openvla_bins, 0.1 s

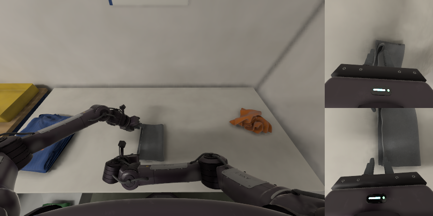R -147 256 662, 16 10 98, 98 -14 -15, 26. L -137 118 774, 48 34 81, 87 -33 -38, 26. Base. Head 0 50. Camera 1514, 0 -64 -77

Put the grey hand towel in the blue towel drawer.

128 122 121 128 123 132 61 125 122 121 128 128 128 61 128 128 128 128 128
